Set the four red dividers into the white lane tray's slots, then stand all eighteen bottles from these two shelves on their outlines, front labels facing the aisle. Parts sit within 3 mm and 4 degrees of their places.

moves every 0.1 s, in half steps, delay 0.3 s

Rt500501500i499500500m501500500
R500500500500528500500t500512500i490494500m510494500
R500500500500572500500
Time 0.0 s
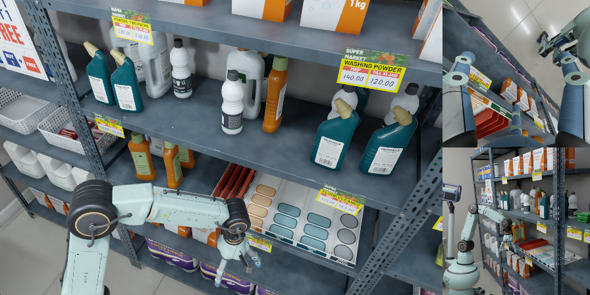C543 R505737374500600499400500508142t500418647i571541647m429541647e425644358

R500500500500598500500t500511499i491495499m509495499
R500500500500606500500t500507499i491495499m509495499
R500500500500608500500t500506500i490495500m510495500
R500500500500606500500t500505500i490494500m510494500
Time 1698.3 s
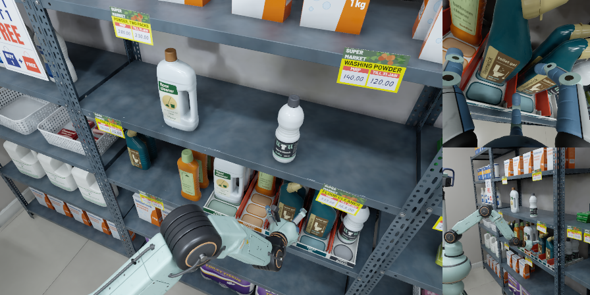C543 R558735411549539578586495449106t500404640i538522647m463522646e480642340

R498500498508502499500
R500500500
hold
Rt500501500
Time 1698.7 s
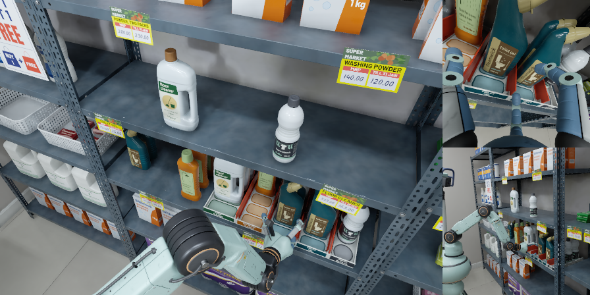C543 R554735404552528581584499446106t500403640i538522647m463522646e482643338

hold
hold
Rt500494496i498499500m502499500
hold
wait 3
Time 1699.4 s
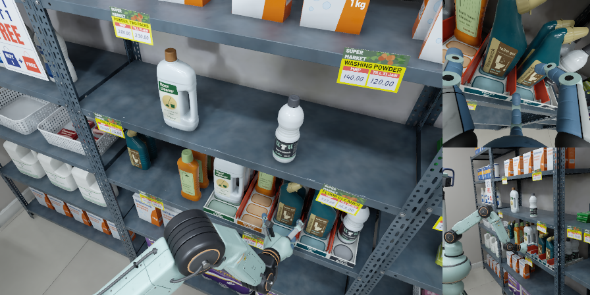C543 R554735404552527581584500446106t500403639i537522647m463522646e482643338

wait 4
R510500517
R520500536
R527502549500498500500
R530500554502498498500
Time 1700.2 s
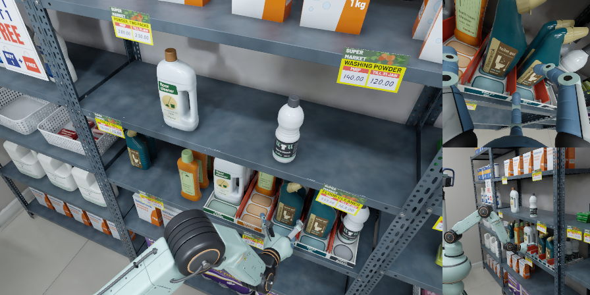C543 R554735404552527581584500446107t500398636i536521647m464521646e482643338

R529500549
R525500545
R524500539500500500500
R523500533
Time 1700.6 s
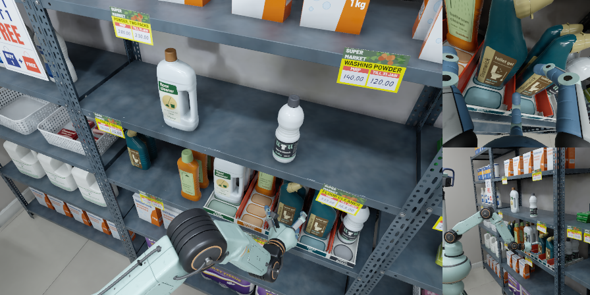C543 R560735414552526582585499447107t500398636i536521647m464521646e483648342

R519504524
R516506516
R511504507
hold
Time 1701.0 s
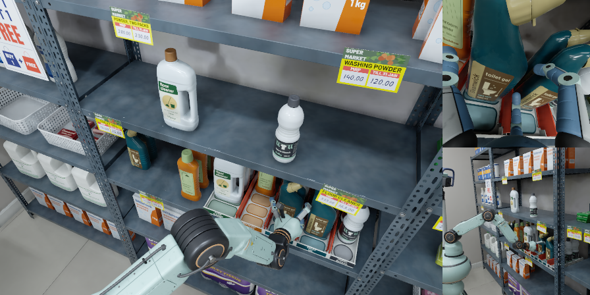C543 R565735422552526582585499447107t500398636i536521647m464521646e484653345

hold
Ri499503499
Ri499502500m509494500
Ri490496500m511493501
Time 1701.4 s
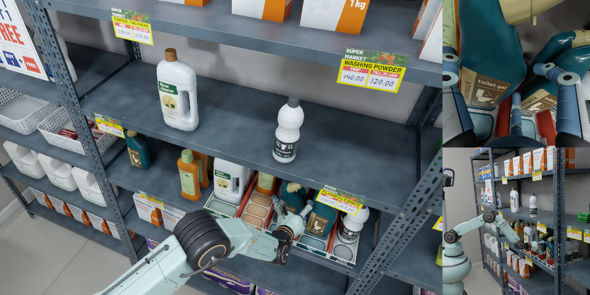C543 R568736425552526582585499447107t500398636i536520647m464521646e485656346

Ri489495502m511493501
Rm512494500
Ri495498501
Ri495498500m506497499
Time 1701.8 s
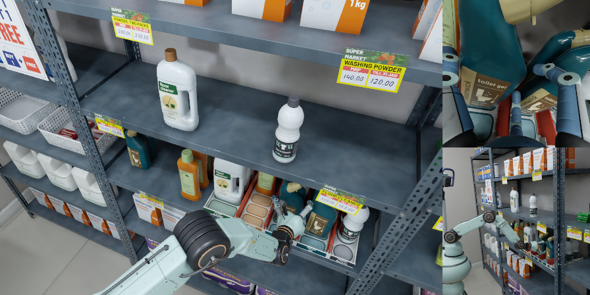C543 R568736425552526582585499447101t500398636i534519647m470517647e485656346

Rt500499500i495498500
Ri495498500
Ri494498500
Rt500502501i495498500
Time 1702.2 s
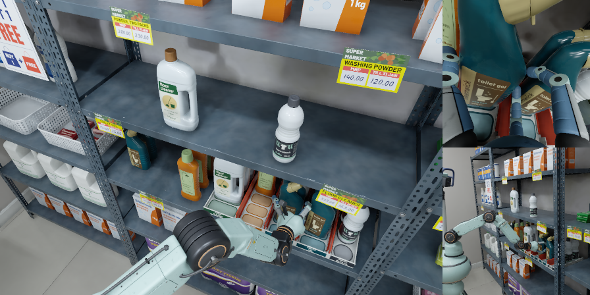C543 R568736425552526582585499447086t500398636i525514648m481511647e485656346

hold
Rt500498498
Rt500493494
Rt500490492
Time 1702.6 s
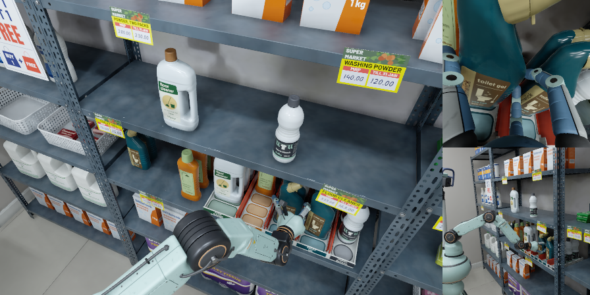C543 R568736425552526582585499447081t500397636i518511648m482511647e485656346

Rt500498499
R498500500t500504504
R496500502t500508506
R496500504t500507504
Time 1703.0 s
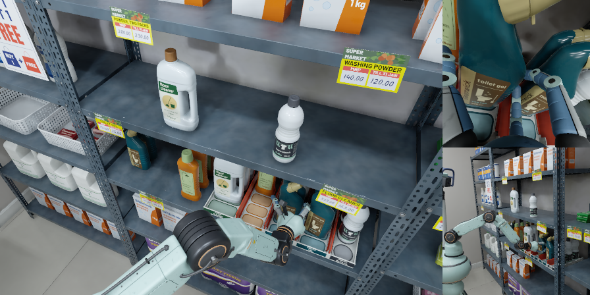C543 R568736425552526582585499447084t500392631i517511648m482511647e485656346

R496500504t500504502m500499500
R496500504t500499500m500497500
Ri497498500m500495500
Ri495497499m500493499
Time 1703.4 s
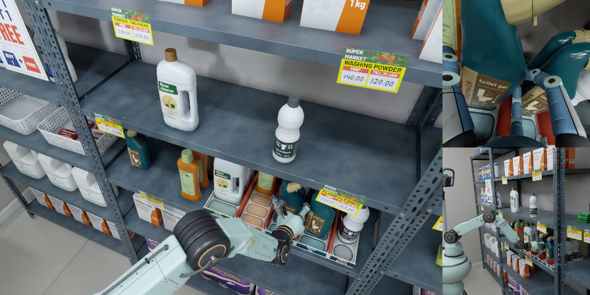C543 R568736425552526582585499447081t500396635i517511648m482512647e485656346

Rt500502501i494496499m500492499
Ri495497499m500493498
Rt500519510m500498499
Rt500523511m500500499
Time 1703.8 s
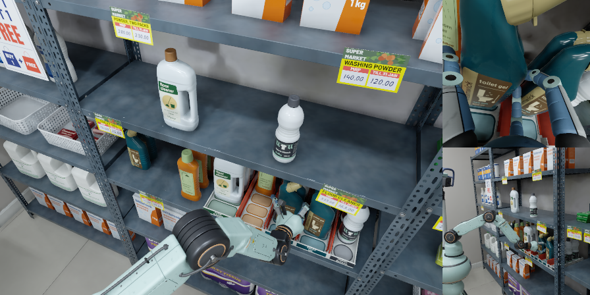C543 R567736425552526582585499447080t500396635i516511648m482511647e484655347

Rm500501499
Rt500515507i498493498m501499499
Rt500511505i498488497m502494498
Ri498488497m503490498
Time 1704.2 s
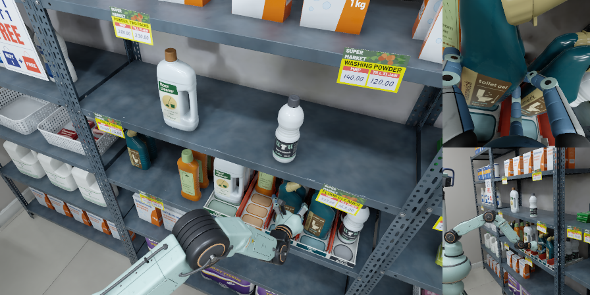C543 R567736426552526582585499447073t500404639i511511648m481512647e484655347

Rt500510504m504486497
hold
hold
Ri497491497m500497499
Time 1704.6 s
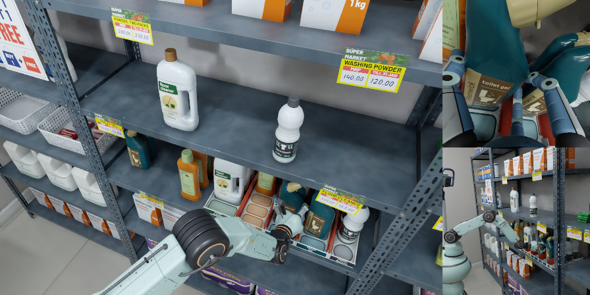C543 R567736426551526582585500447072t500407641i511512648m481514647e484655347

Rm499496499
hold
Rm500493498
Rt500531509m500491497
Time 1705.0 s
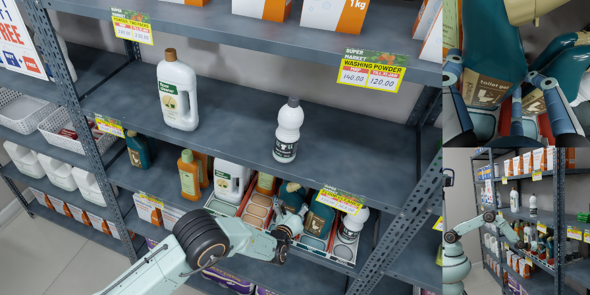C543 R567736426552526582585499447072t500406639i512510648m482512647e484655347

Rt500539510m501489497
Rt500539509m501487497
Rt500538507i498487497m503482496
Rt500533507m507478494
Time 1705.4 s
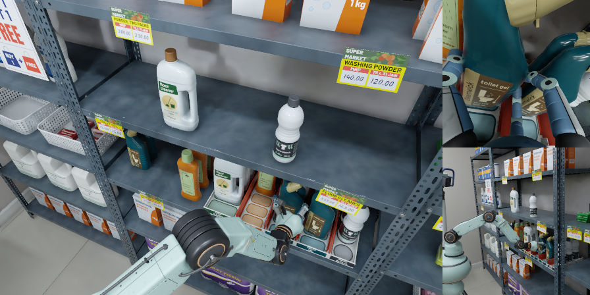C543 R567736426552526582585499447071t500408640i511511648m481513647e484655347

Rt500528507m510477492
hold
hold
hold
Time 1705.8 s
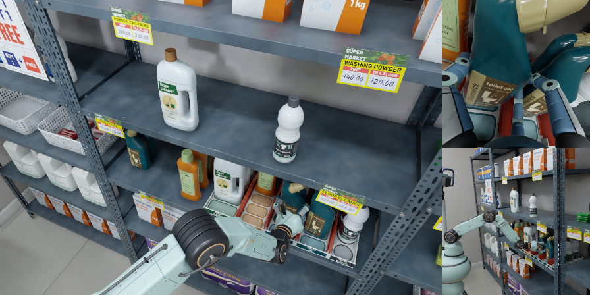C543 R567736426552526582585500447070t500418643i511517649m480518648e484655347

hold
R502496498
R502490498
R500490500
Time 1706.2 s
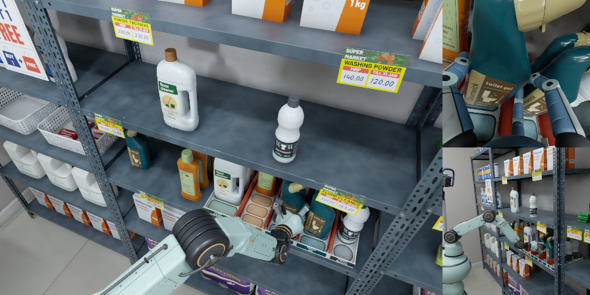C543 R567736426552526582585500447070t500417643i511517649m481517648e484655347

R500492500
hold
hold
hold
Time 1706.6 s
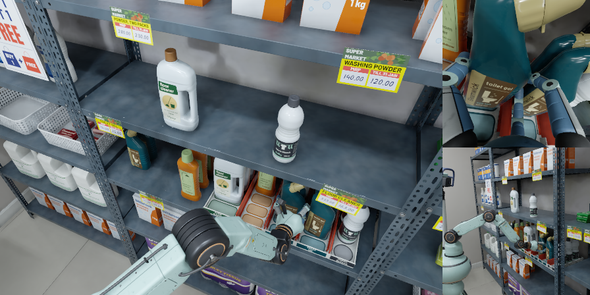C543 R567735425552526581585499447070t500417643i511517649m481518648e484654346

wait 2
R498498500
R496498500500502500500
R492498499
R490498499500502500500
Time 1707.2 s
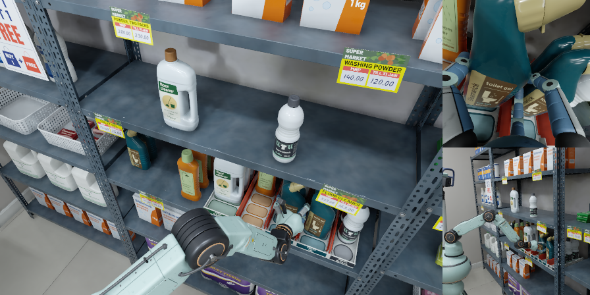C543 R567735426552526582585499447070t500417643i511517649m481518648e484654346

R490500499500504500500
R490500499500504498500
hold
R496496498
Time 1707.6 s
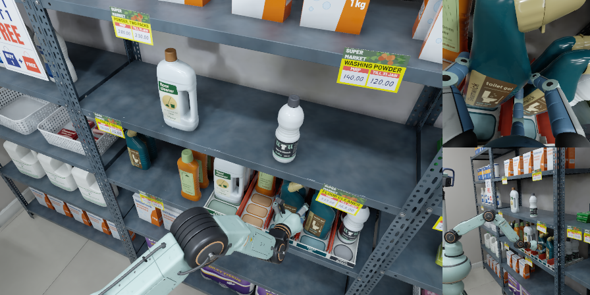C543 R566735426553526581584498446070t500417643i511517649m481518648e483653347

R498496498500500502500
hold
hold
hold
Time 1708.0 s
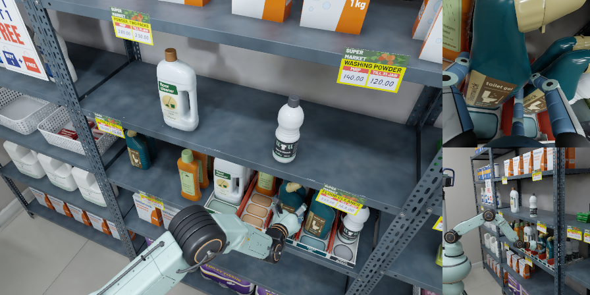C543 R565735425555526580583497444070t500417643i511517649m481518648e482653348

R500498498
hold
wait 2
R500500500
R500502500502502502500
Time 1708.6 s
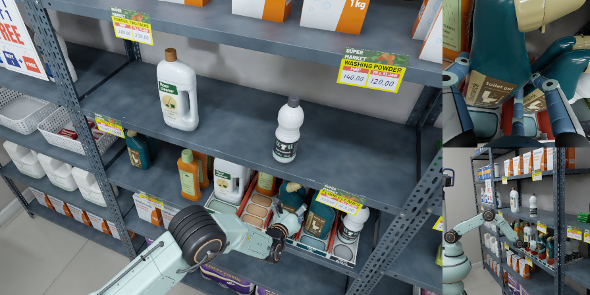C543 R565735425555526580583497444070t500417643i511517649m481518648e482653348

R500502500
R498502498
R498502498
R500502498500500500500
